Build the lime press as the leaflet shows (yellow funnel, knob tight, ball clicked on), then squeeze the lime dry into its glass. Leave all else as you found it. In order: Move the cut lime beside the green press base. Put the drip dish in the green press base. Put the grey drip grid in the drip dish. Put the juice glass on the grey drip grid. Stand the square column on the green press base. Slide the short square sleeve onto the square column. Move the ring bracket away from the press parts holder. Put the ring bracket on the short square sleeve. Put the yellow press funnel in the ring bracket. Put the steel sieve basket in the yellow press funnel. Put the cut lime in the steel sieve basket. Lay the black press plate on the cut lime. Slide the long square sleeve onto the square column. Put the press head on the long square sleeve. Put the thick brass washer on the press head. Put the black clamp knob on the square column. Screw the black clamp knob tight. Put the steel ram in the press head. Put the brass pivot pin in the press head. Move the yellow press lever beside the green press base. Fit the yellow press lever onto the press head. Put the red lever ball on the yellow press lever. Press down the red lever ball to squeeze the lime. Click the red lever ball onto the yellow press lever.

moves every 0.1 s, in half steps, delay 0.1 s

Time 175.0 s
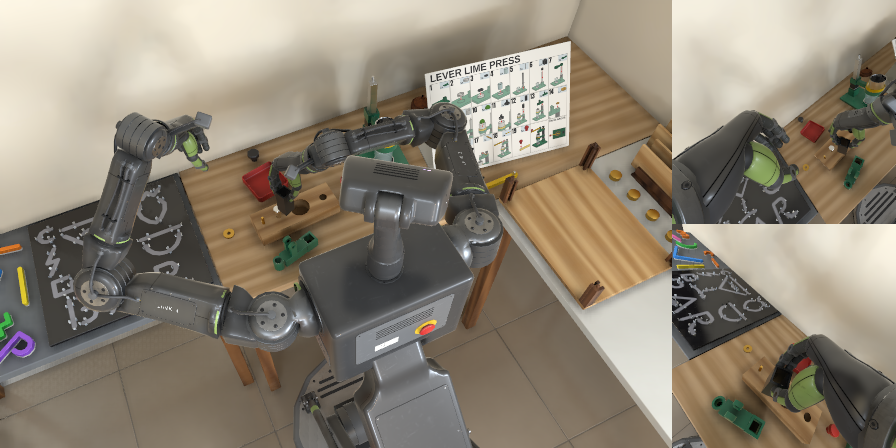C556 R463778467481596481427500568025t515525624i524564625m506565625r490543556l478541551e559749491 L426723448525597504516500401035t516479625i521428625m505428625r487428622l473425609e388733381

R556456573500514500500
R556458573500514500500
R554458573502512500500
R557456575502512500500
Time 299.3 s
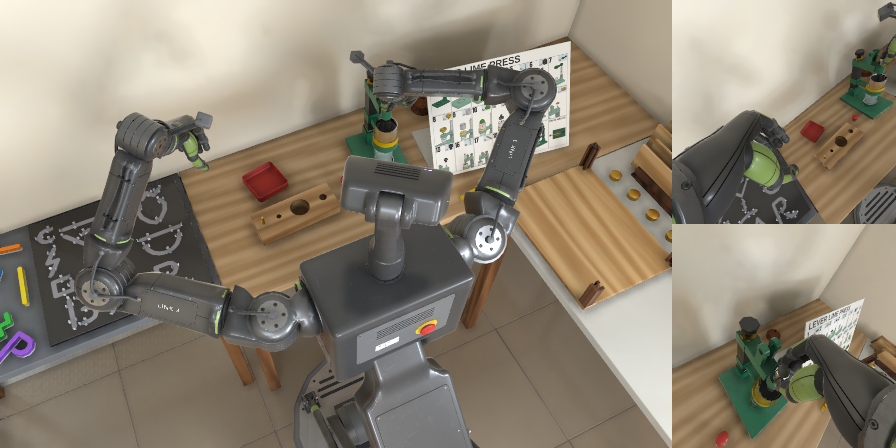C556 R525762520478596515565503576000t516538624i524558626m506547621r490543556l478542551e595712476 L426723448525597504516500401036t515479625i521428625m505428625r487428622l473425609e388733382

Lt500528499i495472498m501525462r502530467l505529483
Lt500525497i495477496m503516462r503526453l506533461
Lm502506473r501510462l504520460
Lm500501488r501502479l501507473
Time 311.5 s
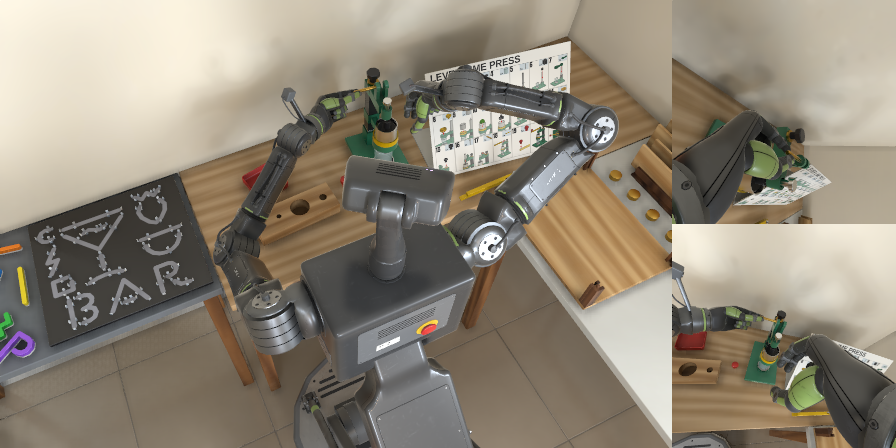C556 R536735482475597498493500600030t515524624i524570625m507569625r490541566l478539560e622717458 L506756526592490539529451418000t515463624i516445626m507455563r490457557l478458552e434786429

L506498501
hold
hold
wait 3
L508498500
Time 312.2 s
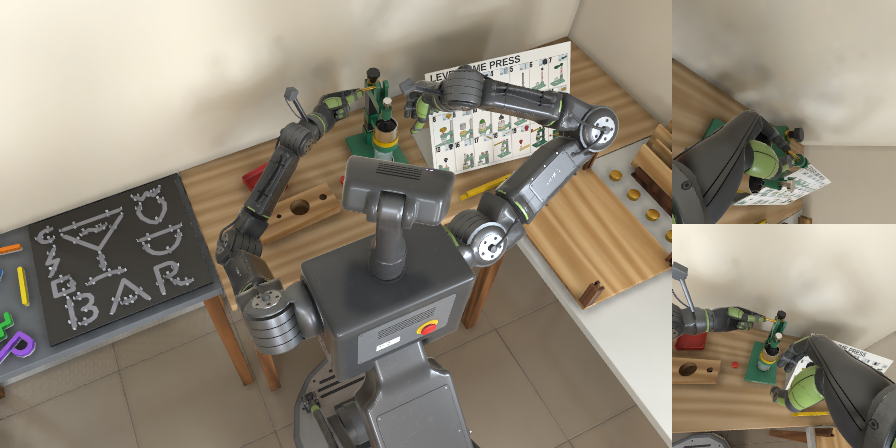C556 R536735482475597498493500600030t515524624i524570625m507569625r490541566l478539560e622717458 L507756526592490539529451418000t515463624i516445626m507455563r490457557l478458552e436786429

L517498504
L522496505
L521496503
L519498504
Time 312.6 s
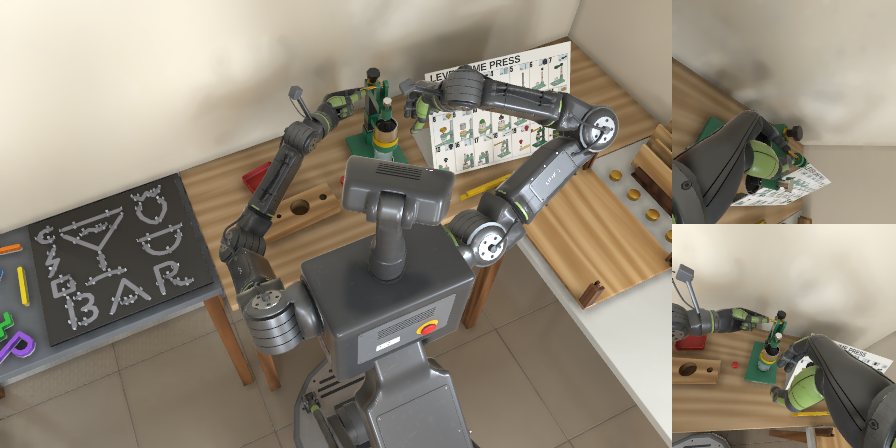C556 R536735482475597498493500600030t515524624i524570625m507569625r490541566l478539560e622717458 L510756527592490539529451418000t515463624i516445626m507455563r490457557l478458552e438786431

L517498504e511490510
L517496502e504486509
L513496501e502488508
hold
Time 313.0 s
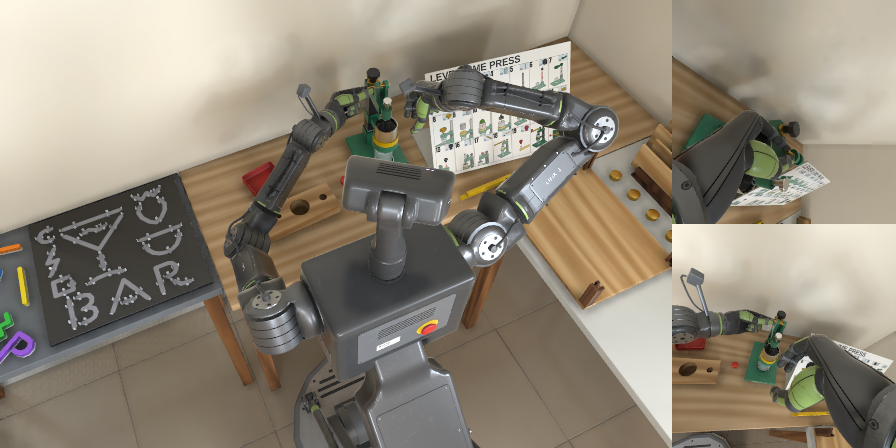C556 R536735482475597498493500600030t515524624i524570625m507569625r490541566l478539560e622717458 L514756529592490539529451418000t515463624i516445626m507455563r490457557l478458552e441784433

hold
hold
hold
hold
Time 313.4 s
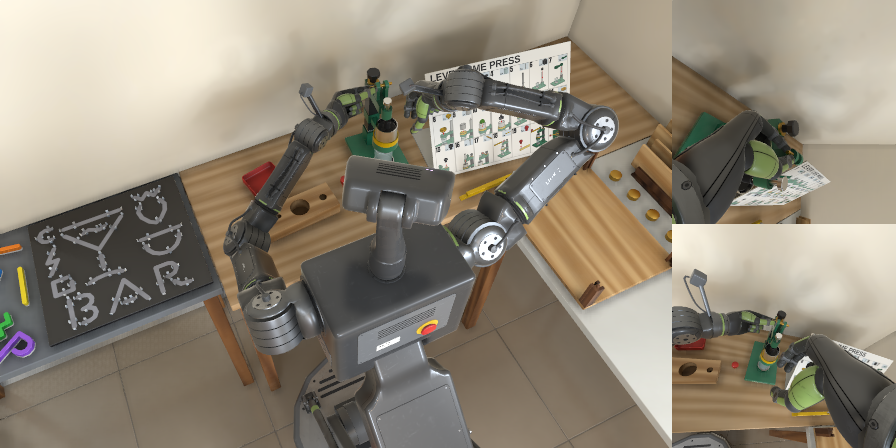C556 R536735482475597498493500600030t515524624i524570625m507569625r490541566l478539560e622717458 L515756529592490539529451418000t515463624i516445626m507455563r490457557l478458552e441784433

Lt501496499i501504499
L497498497t499500500i500501500
Lt500502500i500498500
Lt500504500i499496500
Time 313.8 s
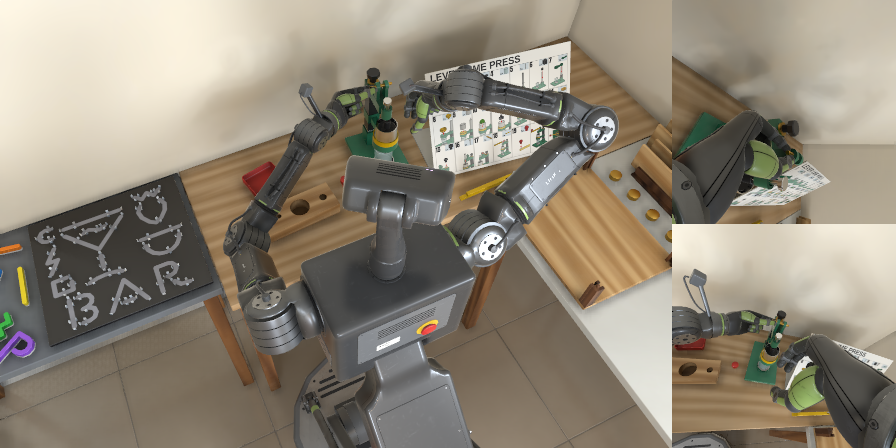C556 R536735482475597498493500600030t515524624i524570625m507569625r490541566l478539560e622717458 L515756529592490539529451418000t515464624i516444626m507455563r490457557l478458552e440784433

Lt500506499i499493499m500500502r500501502l500501501
L493498496t500505500m500500504r500502503
L470500485t500503500m500502505r500501503l501503504
L444504472m500501508r500503504
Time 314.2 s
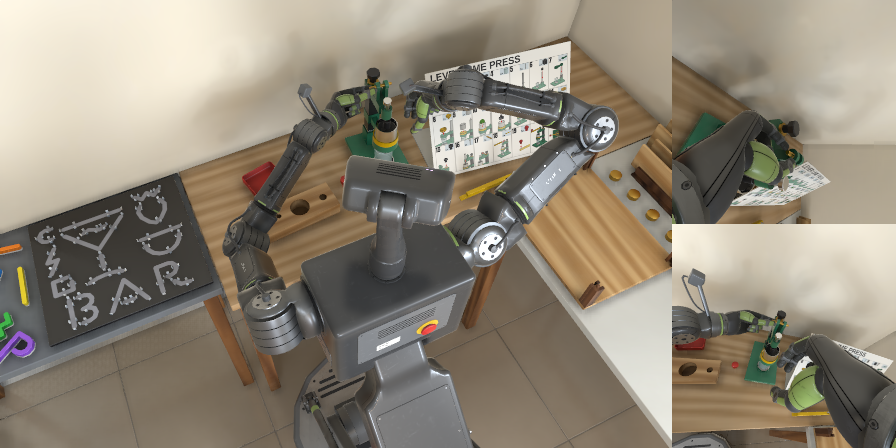C556 R536735482475597498493500600030t515524624i524570625m507569625r490541566l478539560e622717458 L514756528592490539529451418008t515469624i515438625m507455566r490459559l478459553e440784433

L432504455r500503504l500501505
L429502443m500500505r500502503l500500504e433514452
L431508434r500500502
L434514429
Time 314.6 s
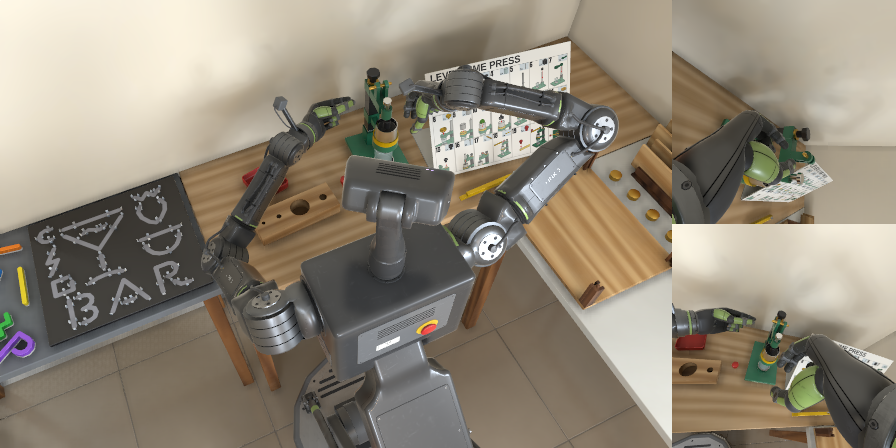C556 R536735482475597498493500600030t515524624i524570625m507569625r490541566l478539560e622717458 L499758518591490539530451418008t515470624i515437625m507457573r490461563l479461558e428787424

L436522429r500499501l500500501
L436524431r500499501
L436526431r500499501
L436526431r500499501e440500413
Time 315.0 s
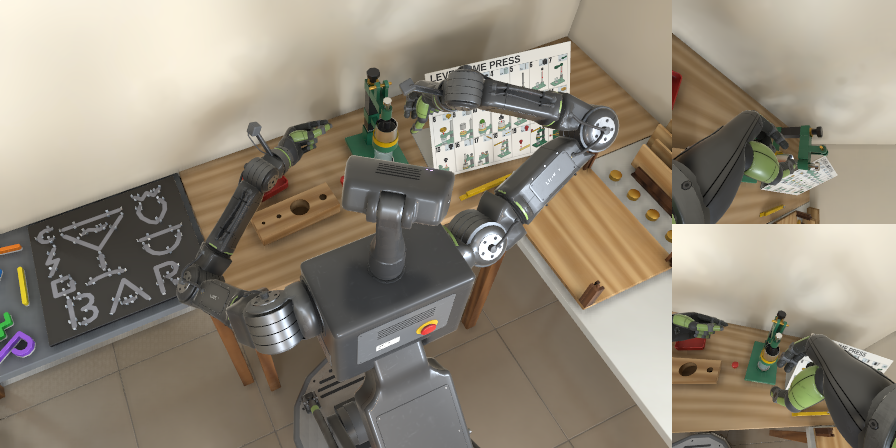C556 R536735482475597498493500600030t515524624i524570625m507569625r490541566l478539560e622717458 L484763503591490539530451418008t515470624i515437625m507457574r490460565l478461559e415792409

L436528431e441492409
L436526431
L436526431
L436526431502502501500
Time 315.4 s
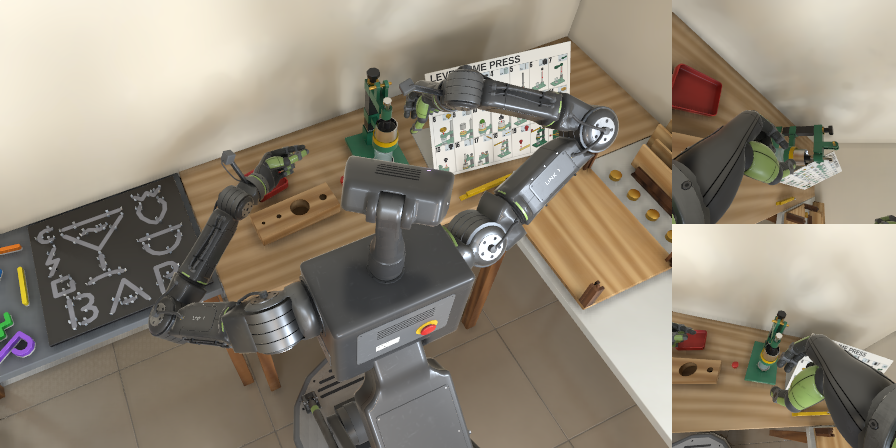C556 R536735482475597498493500600030t515524624i524570625m507569625r490541566l478539560e622718458 L470769488591490539530451418008t515470624i515437625m507457574r490460566l478461559e403792389

L440524436
L447522441
L461516456
L475512473
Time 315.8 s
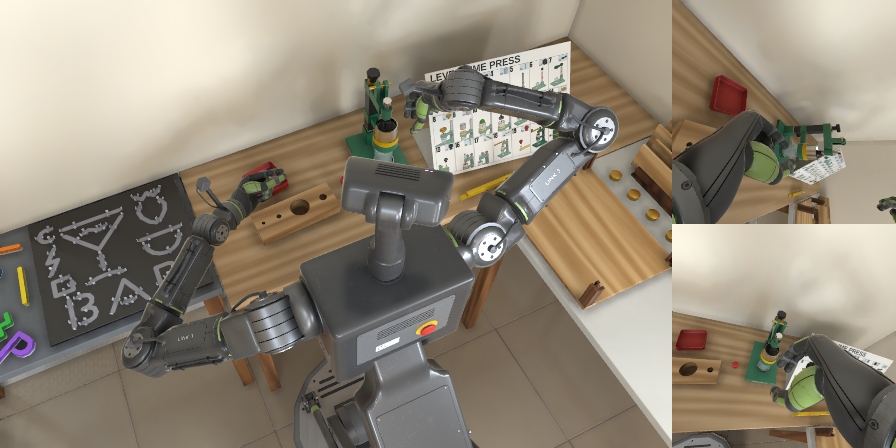C556 R536735482475597498493500600030t515524624i524570625m507569625r490541566l478539560e622717458 L457775475592490539530451418008t515470624i515437625m507457574r490460566l478461559e395785368

L489504486
hold
hold
hold
L500500500
